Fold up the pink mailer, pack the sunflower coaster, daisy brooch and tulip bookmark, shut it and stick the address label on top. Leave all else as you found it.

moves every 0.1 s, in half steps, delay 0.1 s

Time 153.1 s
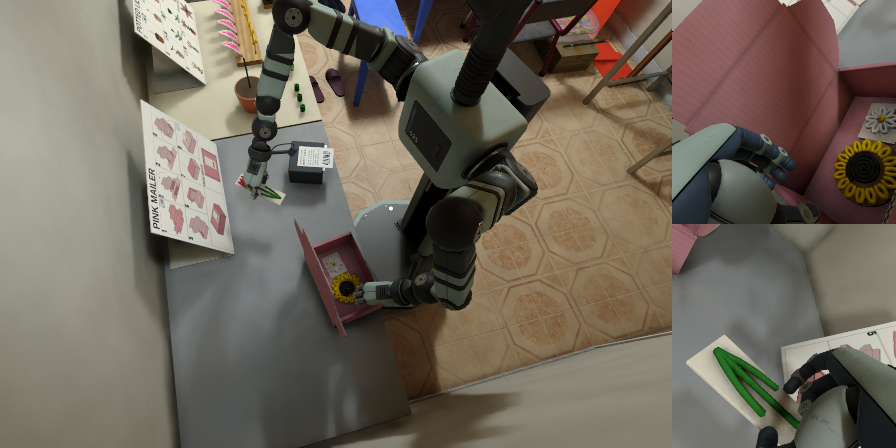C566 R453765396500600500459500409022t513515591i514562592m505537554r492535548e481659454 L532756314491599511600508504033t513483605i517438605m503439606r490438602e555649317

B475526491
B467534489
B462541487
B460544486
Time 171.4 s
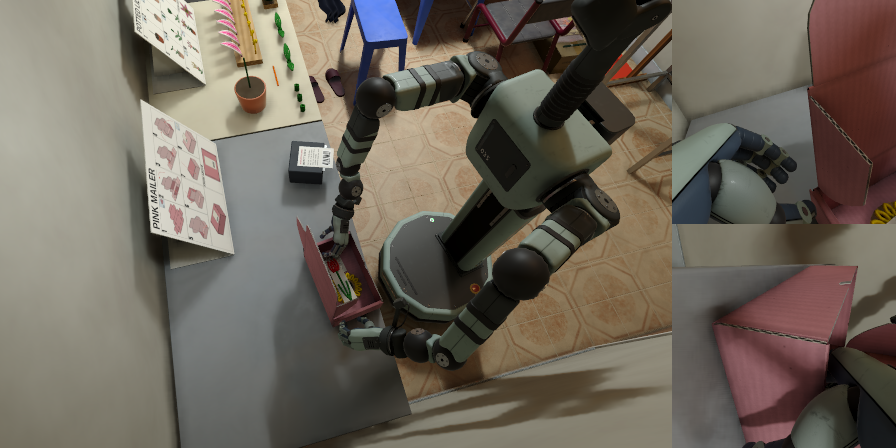C566 R504782358440578481534503406052t512503604i518568605m503567605r489565602e530677409 L520754294478580555593501536028t512480604i518440605m504440605r489440602e587664301

R537430529491516469500t500493501i500511500m500512500r500514500 L539504509477522517500
R529438526489518470500t500491500i500511500m500512500r500512500 L539504509477524517500t500501500
R516450521488520473500t500491499i500511500m500511500r500510500 L538506507477522517500
R505460520486522473500i500509499m500510500r500508500 L536508508479522516500
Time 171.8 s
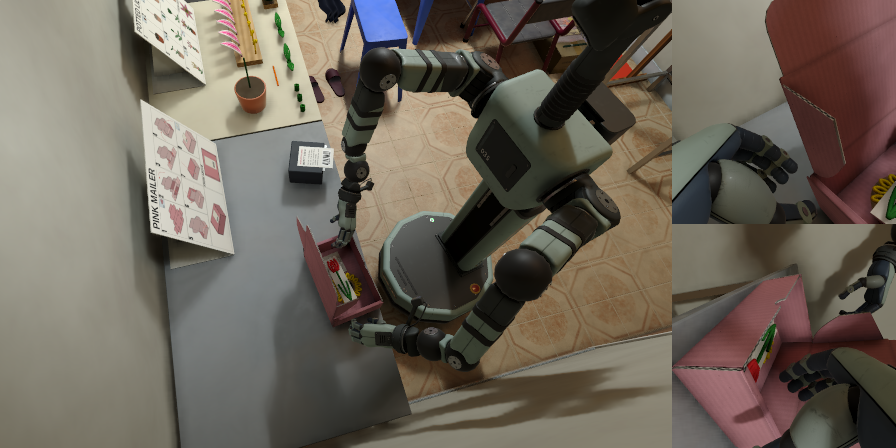C566 R511768363456588482521490403076t512494604i518582605m503581605r489582602e531664417 L528755295476586545597517519027t512480604i518441605m504441605r489440602e587663300

R498470521487524475500i500506499r500507500 L536506508479522516500e497512497
R495474522488526477500 L536506508476522515500
R493478523488528477500 L531506510476522515500
R491482524488528479500 L525506511477522512500
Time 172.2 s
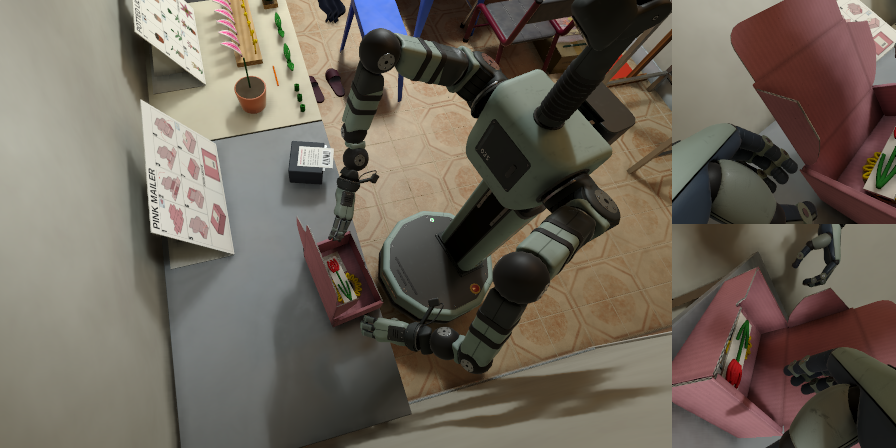C566 R511762367468593480500479402081t513490603i518590604m503589605r489590602e531659426 L535757296472590534595530500028t512481604i518441605m504441605r489440602e587665299

R488484523488526479500 L518508512476524511500e503508492
R486484522488526479500 L512510512474524511500e506508489
R487486521488528479500 L508508512474524511500e499506498
R490486522488528479500 L505508515475524509500e491506509
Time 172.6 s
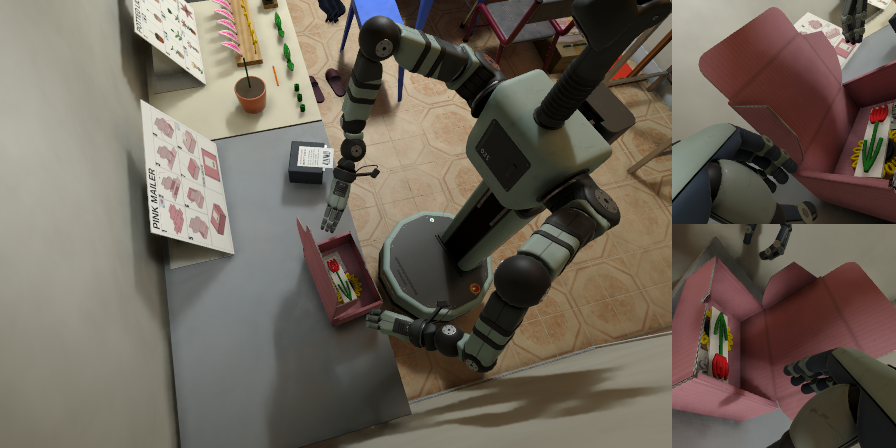C566 R508758372479595477476473407081t513490603i518589604m503589605r489590602e530657433 L538758298469592522591536478028t512481604i518441605m504441605r489440602e588666298

R487484521488528479500 L501510517475524507500
R485484520488528479500 L497510517475522507500
R482486519488528479500 L497510517473522508500
R479486516490528478500 L497510517473524508500
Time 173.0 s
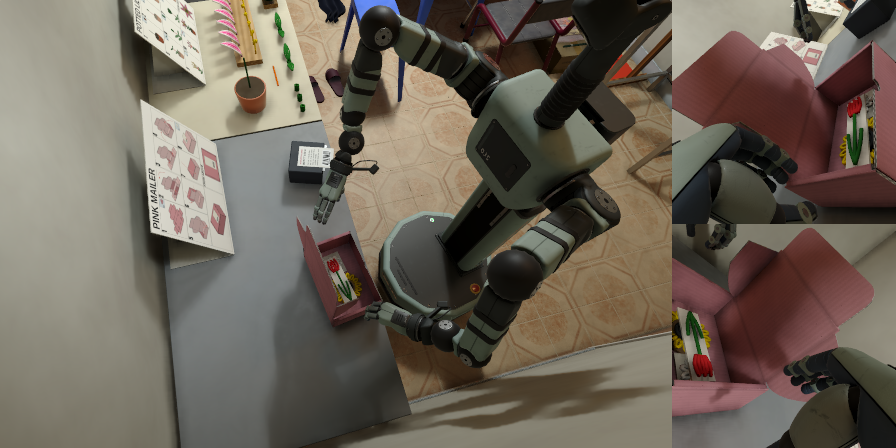C566 R505755375490596472453471417081t513490603i518589604m503589605r489590602e531656440 L537761301467594510583534456028t512481604i518441605m504441605r489440602e585667301

R472484510492528477500 L494510516475524507500
R467484504493528479500 L494510516475522507500
R459486496495530478500 L496510515475522507500
R452486491497530477500 L496512515475522507500
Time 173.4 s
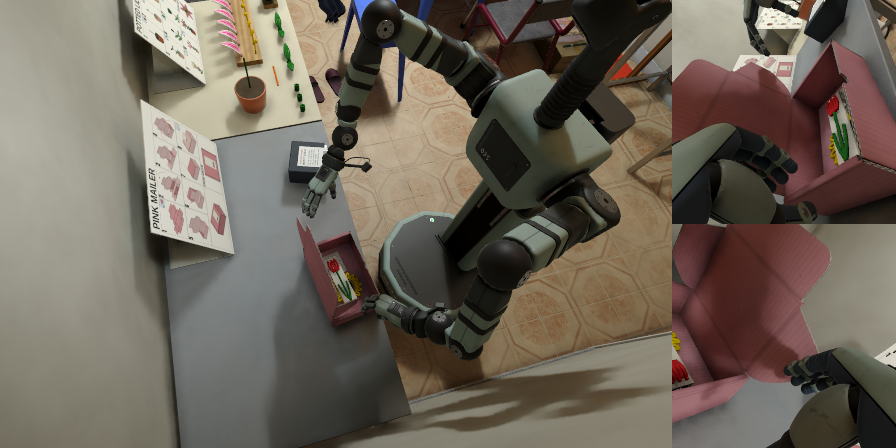C566 R499753377499595468432476431081t513490603i518589604m503589605r489590602e532654443 L535763304463593498572527436028t512481604i518441605m504441605r489440602e582668306

R449486488498528477500 L493514514473522508500
R448486486498528477500 L493514514473522508500
R448488486497530477500 L490516513473522508500
R443488486497528477500 L490522511473522508500
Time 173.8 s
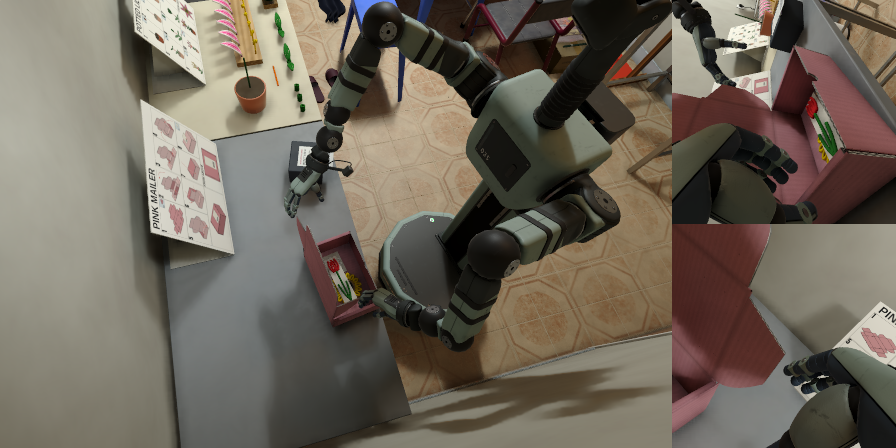C566 R487750374509593465416489447081t513490603i518589604m503589605r489590602e532653439 L533766306457589486559516421028t512481604i518441605m504441605r489440602e578669311

R431492478495524478500 L486532508473520508500
R420498472492520482500 L485540505474518510500
R424502473491512489500 L483542501476514511500
R439504477491504495500 L481540497481510511500
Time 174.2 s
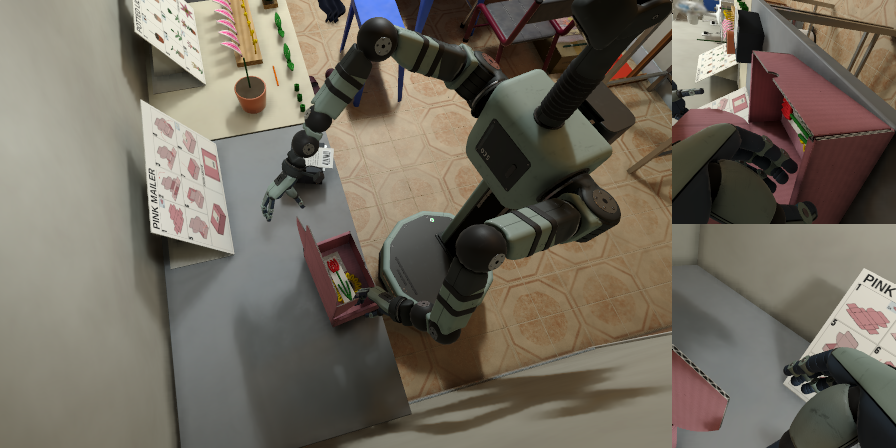C566 R472749369517590459407500462081t513490603i518589604m503589605r489590602e530659434 L530773307449582476546502411028t512481604i518441605m504441605r489440602e575674316

R467500486 L476546495487504510500
R494498496 L472552495493500508500
L481550497495498504500
L496540500
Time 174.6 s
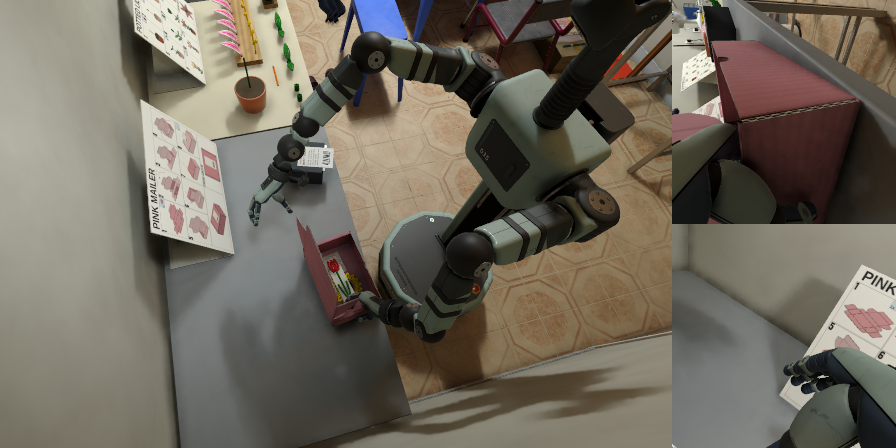C566 R465750366518588456407500463081t513490603i518589604m503589605r489590602e527666432 L524783306443577471543497410028t512481604i518441605m504441605r489440602e574683316

L503524501
Lt501499500
hold
hold
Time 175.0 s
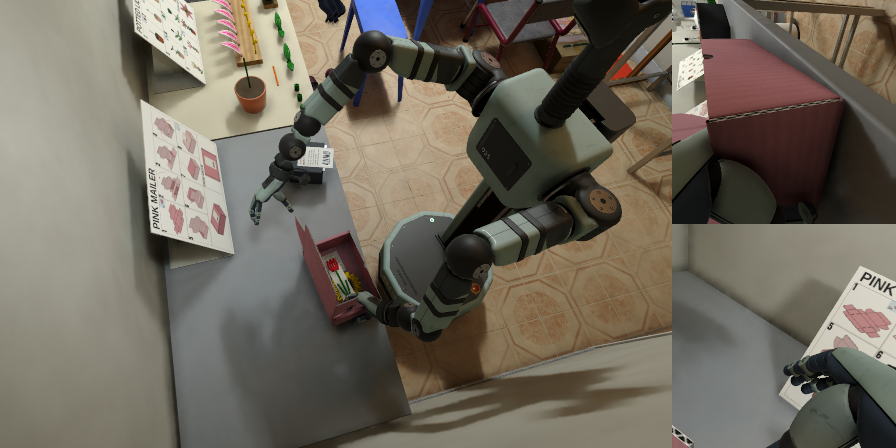C566 R466750367517588456407500463081t513490603i518589604m503589605r489590602e527666432 L523786306444578470543497410028t512481604i518441605m504441605r489440602e573687316

hold
L503516497498500505500
R500498496
Lt500500501
R500500496
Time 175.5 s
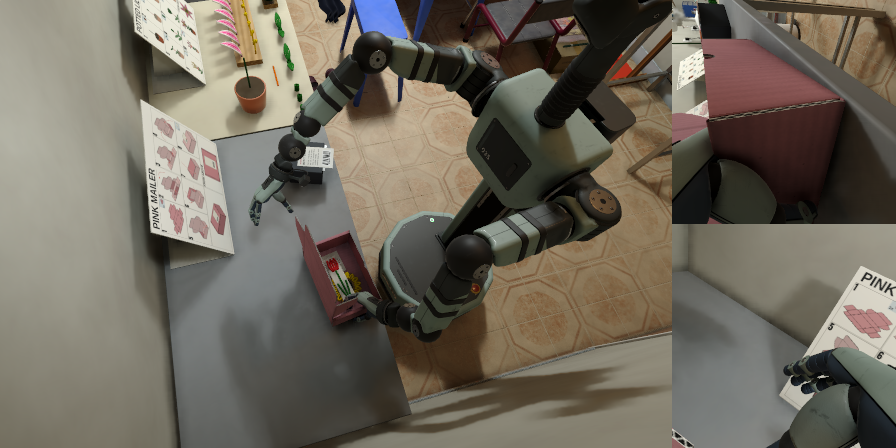C566 R466749366517588456407500463081t513490603i518589604m503589605r489590602e527666431 L523786306444578471543497410027t513480604i518441605m504441605r489440602e574687316

hold
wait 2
R491502489500496500500 Lt500497499i500504500m500504500r500504500
R483506481497494499500 L503518497i500505500m500505500r500505500
R484512474497496497500 L503520497i500505500m500505500r500506500
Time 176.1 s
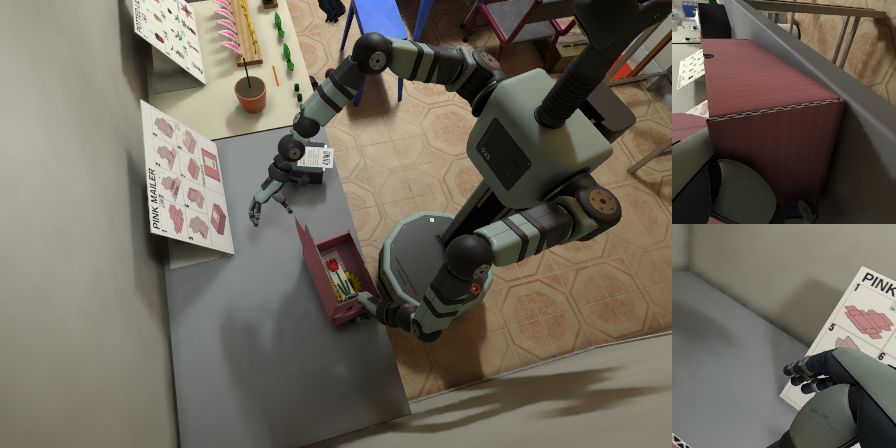C566 R465750365518588456407500462081t513490603i518589604m503589605r489590602e527667431 L523786306444578471543497410027t513481605i518442605m504441605r489441602e574687316

R491514471495498498500 Lt500499500i500506500m500506500r500506500
R502516471495500498500 Lt500501500i500506500m500505500r500506500
R509514472495500498500 Li500506500m500506500r500506500
R518512477495500498500 Li500506500m500506500r500506500
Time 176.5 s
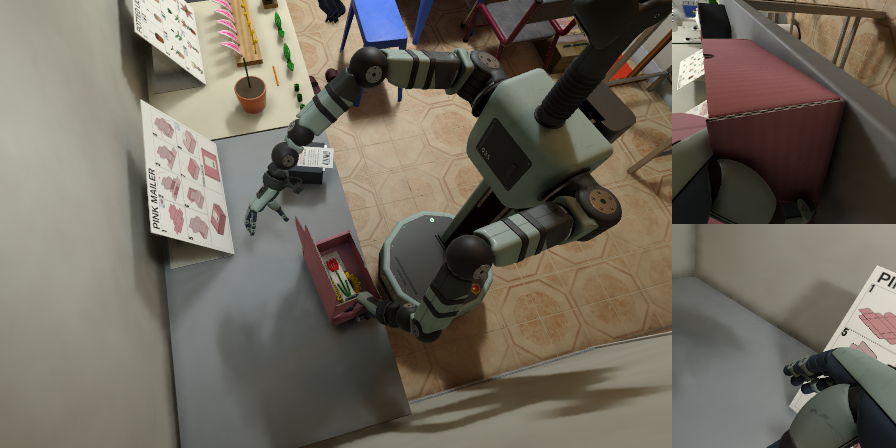C566 R463753360520586454408500460081t513490603i518589604m503589605r489590602e525674427 L523786306445578471543497410018t513479604i518449606m504448606r489449602e574687316

R522510481 Li500506500m500506500r500506500
R517506488 Li500506500m500506500r500506500
Lt501494499i500503499m500501499r500506500
Lt502481495i499509495m500504497
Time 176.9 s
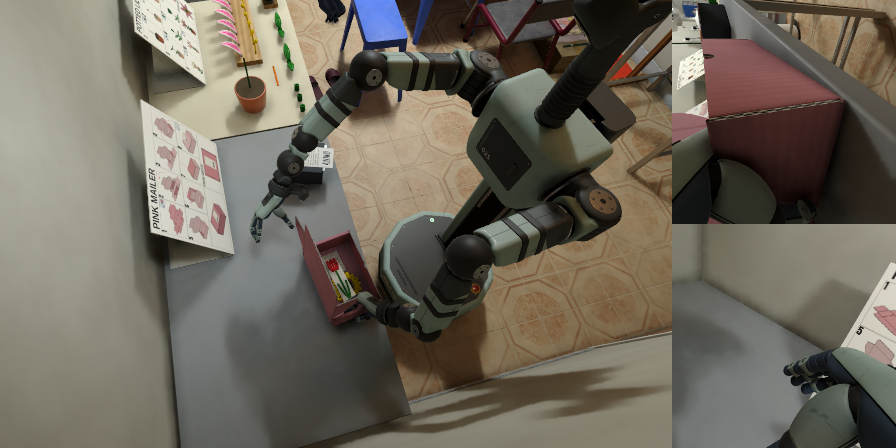C566 R467755356521585452408500460081t513490603i518589604m503589605r489590602e526674426 L523786306445578471543497410012t512480604i518455606m504455606r489456603e574687316

Lt504466485i498517489m500508494r501506497
Lt506460477i498522485m501511493r502507496
Lr502507497
R508500503t500508501i500497501m500497500r500497500 Lt506461477i498522487m502511495r502508496
